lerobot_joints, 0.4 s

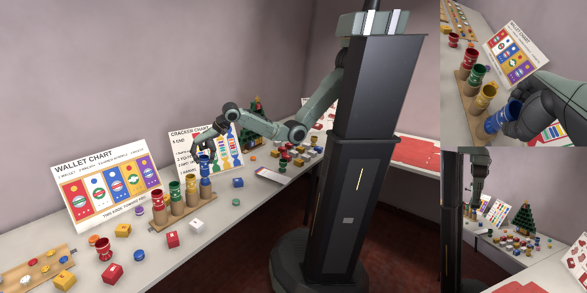R joints -106 34 84 -15 -84 24, -84 681 220, -2 1 -100, 18 98 0, 39, tips 19 26 149, 31 83 150, 8 85 150, -14 51 67. Torso joints 699. Base. Camera -1038 574 727, 91 3 -42, 2 -100 -2
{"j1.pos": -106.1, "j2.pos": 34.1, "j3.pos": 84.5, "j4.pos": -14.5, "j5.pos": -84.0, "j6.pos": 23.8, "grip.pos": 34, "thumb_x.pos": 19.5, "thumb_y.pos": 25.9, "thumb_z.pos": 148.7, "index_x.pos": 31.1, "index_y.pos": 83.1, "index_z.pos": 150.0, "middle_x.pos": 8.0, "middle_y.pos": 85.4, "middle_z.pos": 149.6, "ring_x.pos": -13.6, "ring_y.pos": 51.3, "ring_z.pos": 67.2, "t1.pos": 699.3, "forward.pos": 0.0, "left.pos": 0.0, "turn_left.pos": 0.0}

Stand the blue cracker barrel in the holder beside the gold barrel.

{"j1.pos": -106.7, "j2.pos": 33.8, "j3.pos": 82.8, "j4.pos": -15.5, "j5.pos": -82.7, "j6.pos": 24.4, "grip.pos": 21, "thumb_x.pos": 21.5, "thumb_y.pos": 36.9, "thumb_z.pos": 146.7, "index_x.pos": 30.3, "index_y.pos": 77.0, "index_z.pos": 148.9, "middle_x.pos": 8.0, "middle_y.pos": 82.4, "middle_z.pos": 149.6, "ring_x.pos": -13.6, "ring_y.pos": 50.5, "ring_z.pos": 67.8, "t1.pos": 699.3, "forward.pos": 0.0, "left.pos": 0.0, "turn_left.pos": 0.0}
